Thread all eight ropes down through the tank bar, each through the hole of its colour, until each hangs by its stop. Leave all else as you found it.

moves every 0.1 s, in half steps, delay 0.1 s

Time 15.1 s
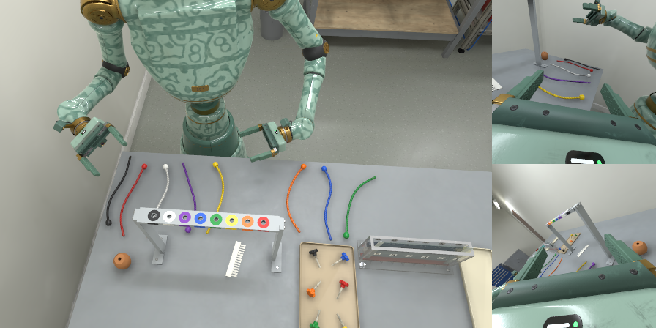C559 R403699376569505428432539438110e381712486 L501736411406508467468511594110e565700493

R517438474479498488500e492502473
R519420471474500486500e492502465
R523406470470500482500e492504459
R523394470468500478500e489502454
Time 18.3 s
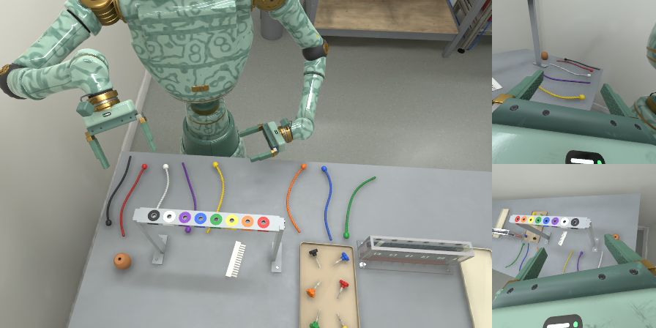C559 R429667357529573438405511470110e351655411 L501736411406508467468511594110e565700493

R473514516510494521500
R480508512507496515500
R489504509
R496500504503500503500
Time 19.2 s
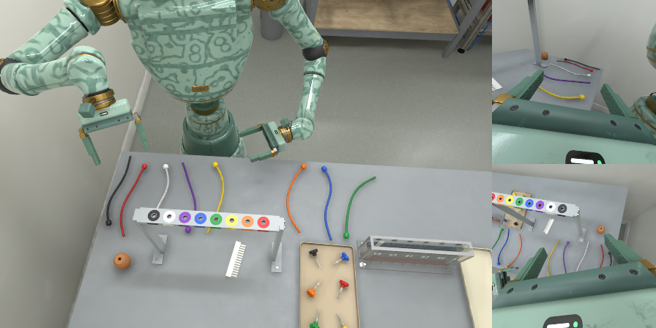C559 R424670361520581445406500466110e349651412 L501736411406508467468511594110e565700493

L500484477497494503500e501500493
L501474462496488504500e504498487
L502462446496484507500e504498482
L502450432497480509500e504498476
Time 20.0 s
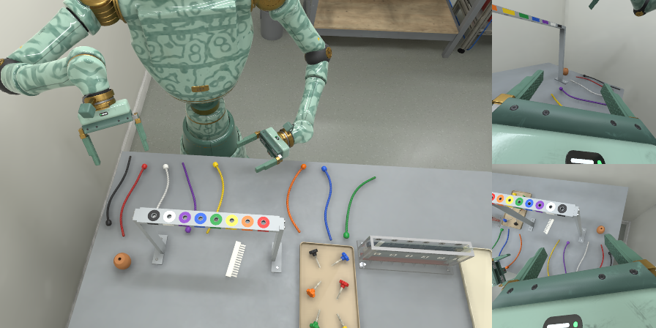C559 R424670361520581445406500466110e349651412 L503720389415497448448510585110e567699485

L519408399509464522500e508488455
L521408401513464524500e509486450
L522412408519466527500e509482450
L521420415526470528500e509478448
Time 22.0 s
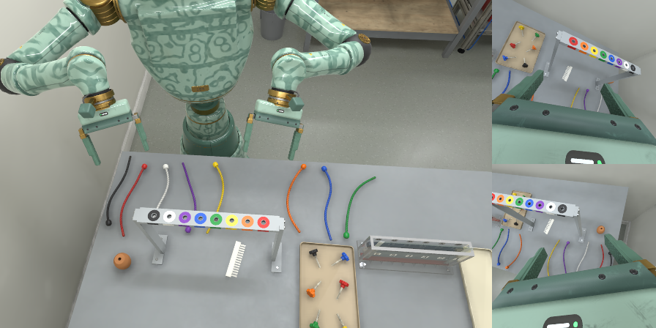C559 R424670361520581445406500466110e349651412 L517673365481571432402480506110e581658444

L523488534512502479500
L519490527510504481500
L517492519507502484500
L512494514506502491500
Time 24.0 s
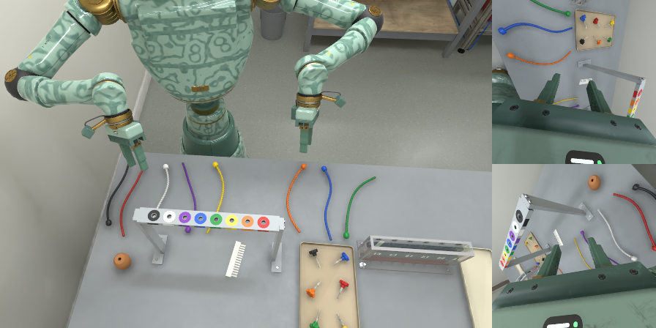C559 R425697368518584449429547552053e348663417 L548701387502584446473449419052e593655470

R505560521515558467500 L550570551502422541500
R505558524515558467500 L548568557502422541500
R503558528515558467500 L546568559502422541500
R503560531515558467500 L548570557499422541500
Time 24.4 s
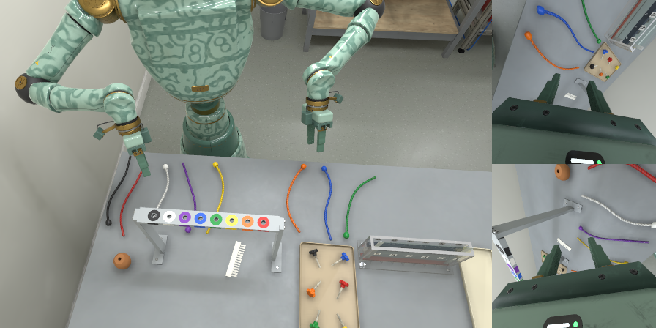C559 R426710373517586451472552581053e349671421 L559717398506586449539451422052e596651482

R503560534515558467500 L549570550499422541500
R504558537515558467500 L549570542499422538500
R502560541515560470500 L546572530498420537500
R504560545515560470500 L537576522498420537500
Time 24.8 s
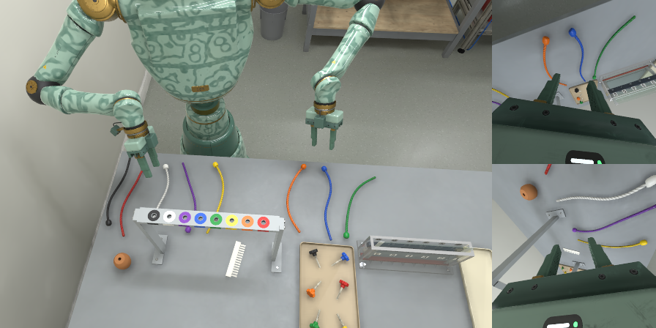C559 R427723380517587453522543588053e350680427 L570732408509587452587470461052e596648488

R502562549515560470500 L524582507496420538500
R497562555515560470500 L515586493496424535500
R493566562515560470500 L508586486496444524500
R489570572515560470500 L504578484497466514500
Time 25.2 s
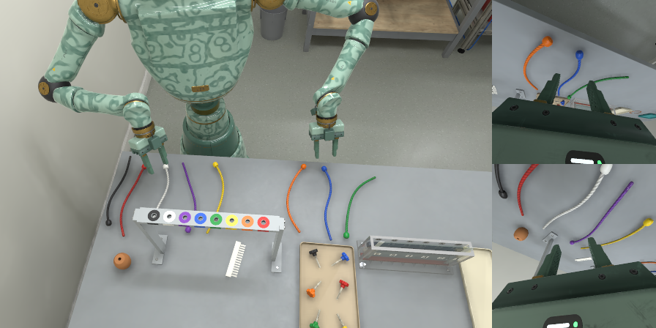C559 R427737391516588456567524571053e350689438 L575751408511589455599496516052e594658486

R483572587514560471500 L501556487500484506500
R479572591514556474500 L500534492
R486570558508538483500e495510554 L500516497
R497564517504516493500
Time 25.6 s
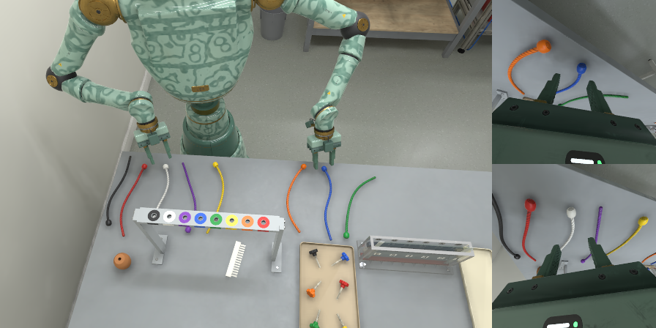C559 R423753409515590458593502538053e348694455 L575762406512589456596500527052e590669483

R503546497503504497500 L500500497500500500500
R503528494
R501512499 L500498500
hold
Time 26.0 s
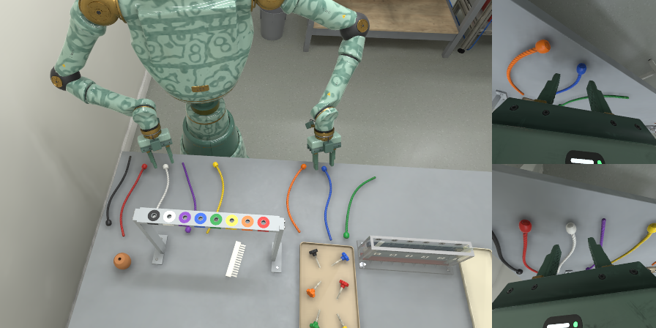C559 R423762409515590459594500534053e350696458 L575762406512589456596500527052e590669483

hold
hold
R501510493500500500484 L506508503500492500484
R504524484 L514516505500484500500
R507538476 L514528505500484500500
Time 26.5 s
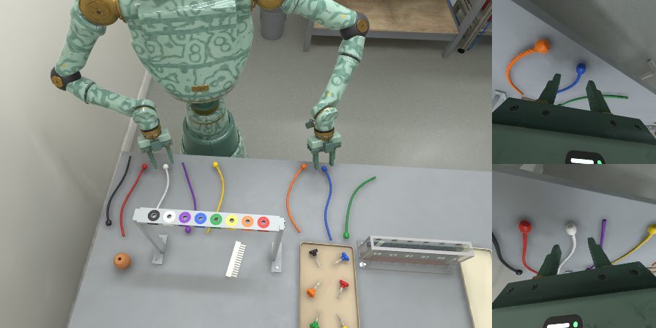C559 R423763408515590459594500534039e350697457 L576763406513589457596500529036e590670483

R507546473 L511534503500490500500
R504546479 L504528501500494500500
R503540489 L501516501
R500500500 L500498500
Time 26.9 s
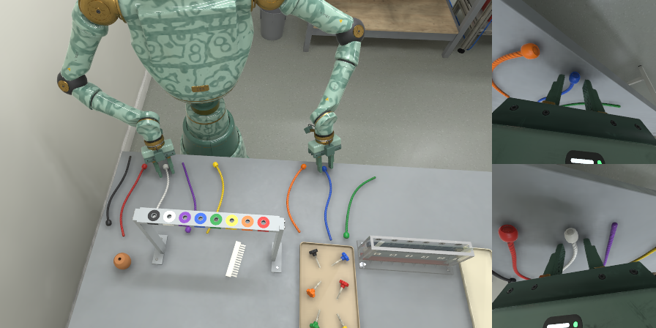C559 R425772404515590459594500534037e355700455 L578769407517589458593500537036e588674483

hold
hold
hold
hold
R497496506 L499502501
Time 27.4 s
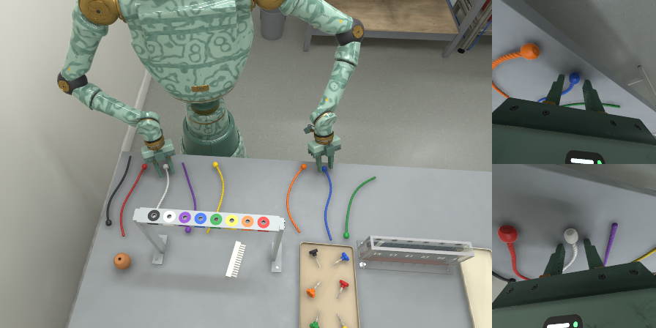C559 R425772404515590459594500534037e355700455 L578769407517589458593500537036e588674483

R496492513 L499506504
R493492524 L500506503
R494494533
R493498527
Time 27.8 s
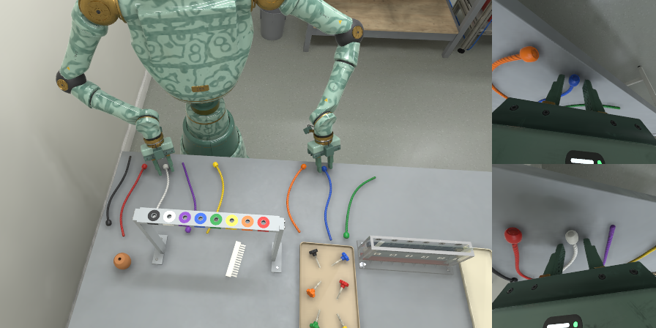C559 R424771406515590459594499534037e353699457 L578770407517589458593500537036e587675483

R495500517
R497500509
hold
hold
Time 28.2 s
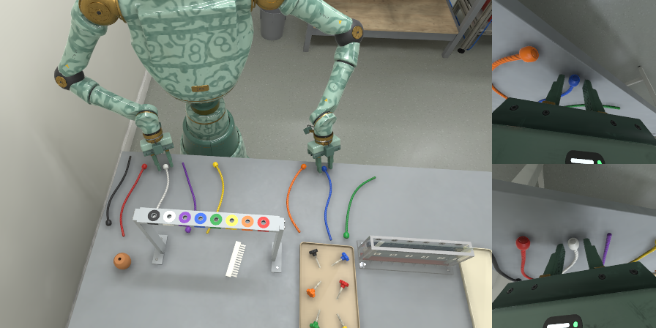C559 R423770410515590459594500534037e352698460 L578770407517589458593500537036e587675483

hold
R500502500 L499500501
R500504500 L499504501
R500506500 L500508500
R500508500 L500508500
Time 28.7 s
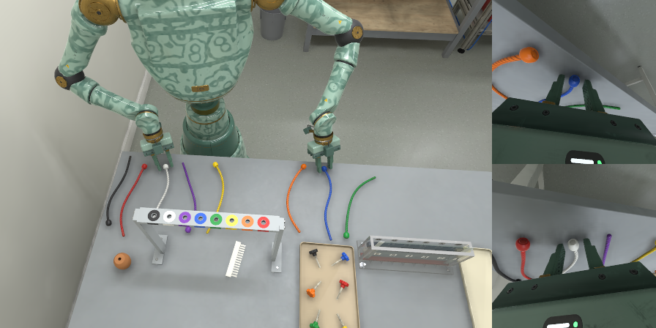C559 R423771411515590459594500534037e352698460 L578770407517589458593500537036e587675483

R500508500 L500506500
R500496500 L500500500
hold
hold
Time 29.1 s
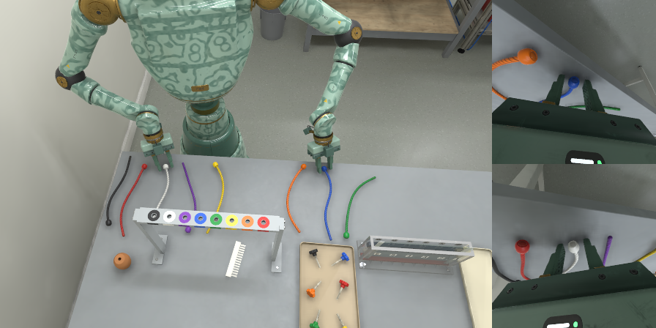C559 R423772411515590459594500534037e352699460 L578771407517589458593500537036e587676483

hold
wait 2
R500502500
R500504500 L499500499
R500506500
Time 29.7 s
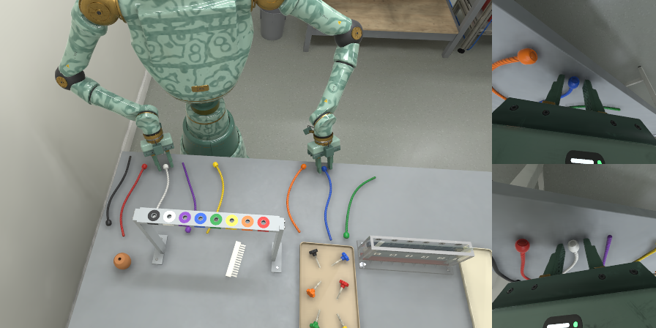C559 R423772411515590459594500534037e352699460 L578771407517589458593500537035e587675483

R500508500
R500500500 L500500500
hold
hold
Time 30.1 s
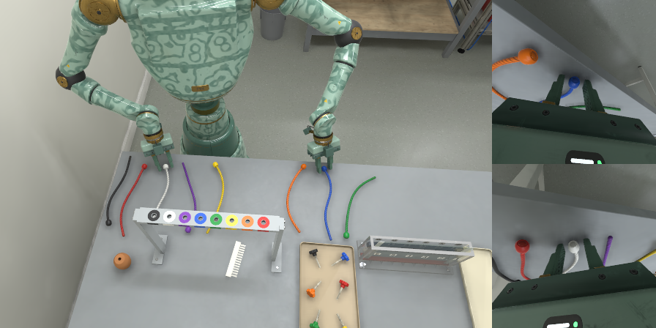C559 R423772411515590458594500534037e352699460 L578771407517589458593500537036e587676482

hold
hold
hold
R500500500500500500464 L500500500500500500464
hold
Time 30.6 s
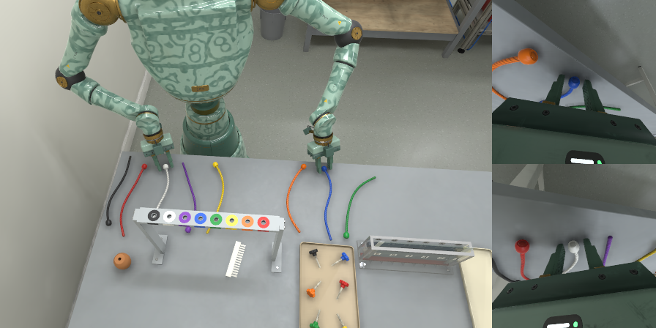C559 R423772411515590459594500534036e352699460 L578771407517589458593500537035e587676483

hold
hold
hold
hold
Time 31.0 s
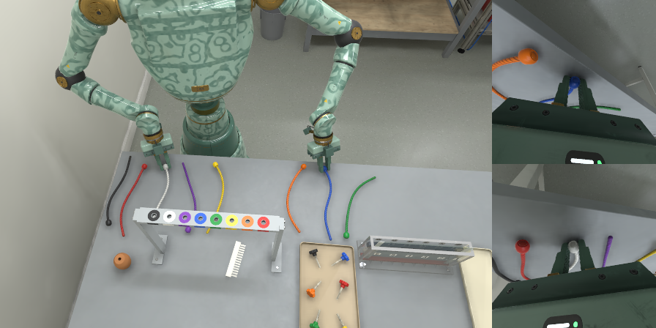C559 R423772411515590459594500534018e352699460 L578771407517589458593500537018e587676483

hold
hold
hold
hold
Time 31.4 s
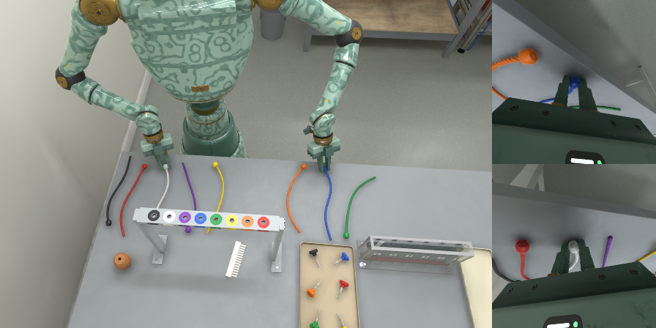C559 R423772411515590459594500534018e352699460 L578771407517589458593500537018e587676483

hold
hold
hold
hold
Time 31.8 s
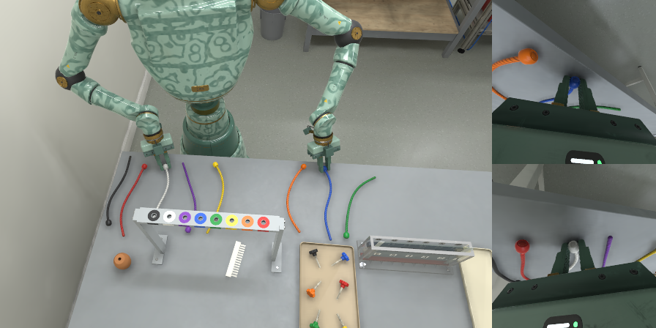C559 R423772411515590459594500534018e352699460 L578771407517589458593500537018e587676483

hold
hold
hold
hold
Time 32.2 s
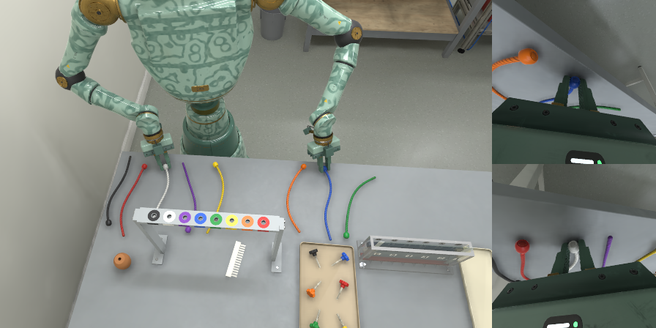C559 R423772411515590459594500534018e352699460 L578771407517589458593500537018e587676483

hold
hold
hold
hold
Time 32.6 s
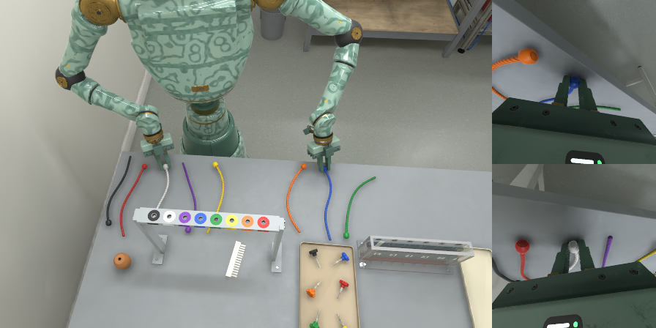C559 R423772411515590459594500534018e352699460 L578771407517589458593500537018e587676483

hold
R500492500 L500490500
R500480500 L499480501
R499462501 L494462503
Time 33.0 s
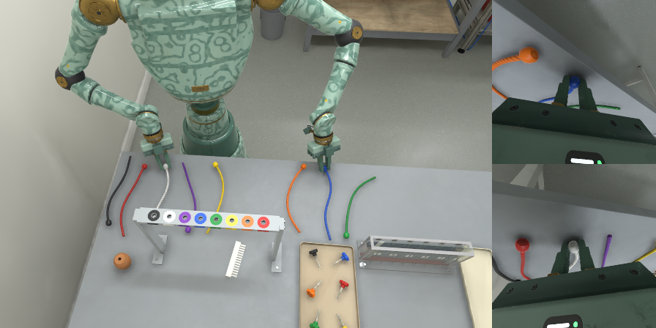C559 R423770410515590459594500534018e352699460 L578770407517589458593500537018e587675483

R500446500 L489448506500504500500
R503428489499494504500 L468438510498526493500
R507416473494486509500 L445434517495550485500
R513412446489476514500e503490448 L432436521494564480500
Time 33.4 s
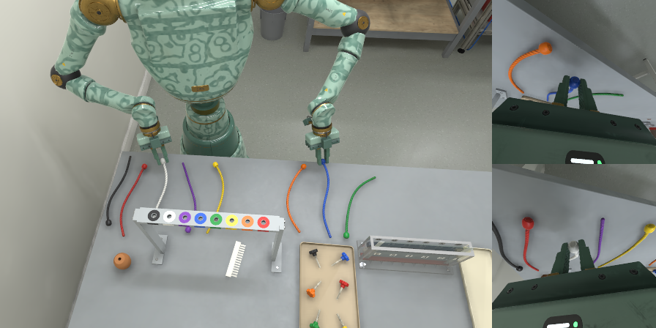C559 R423757409515590458593502537018e349696459 L573758409515588455597496524018e591668485

R520412422488468519500 L427440524494568480500
R524412412486462520500 L423444520494568480500
R524412412485462521500 L422446511494568480500
R523412419485462521500 L426446496491566480500
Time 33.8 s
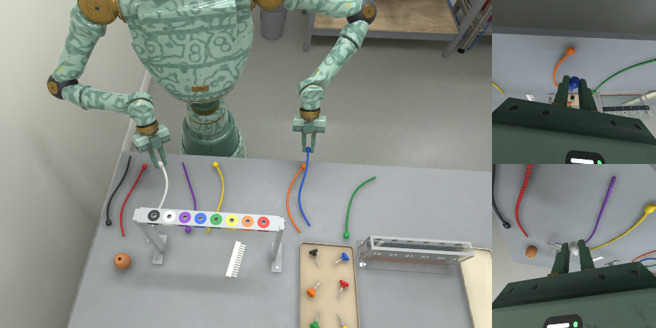C559 R428738393514587453580518558018e352694446 L557745413504585447595481476018e594659488

R521414429483462520500 L430448474487564479500
R519412437483462520500 L437452453481562476500
R517412445485464521500 L439456439477562475500
R520410453483464523500 L435456438474560475500
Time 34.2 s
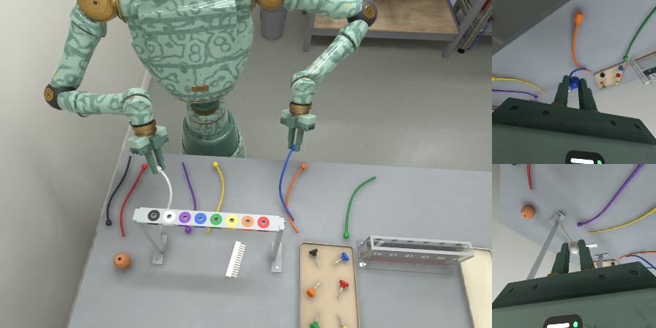C559 R432719378515584447556537574018e357689430 L542734406491579440569461439018e594659486

R522410460485464524500 L431456445473560476500
R522410466483464526500 L427458455473560476500
R521408470483464526500 L424460463473560476500
R515410476485466527500 L423458470474560475500
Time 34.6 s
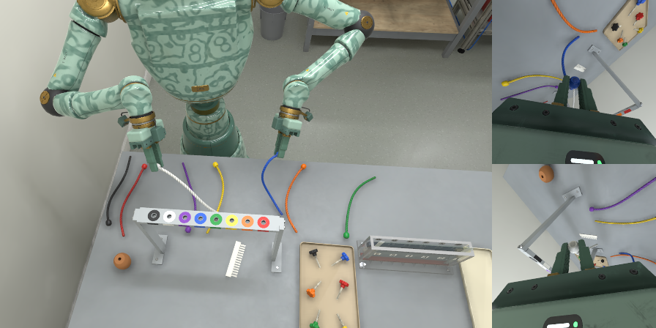C559 R437700369515580442526554580018e362681418 L527725394476570433527438426018e592665479

R511412480485466527500 L425458475473560474500
R507412484484466529500 L426460473466554472500e488508455
R504412487482468530500 L427458472458548471500
R501412490484468531500 L427456474454544473500
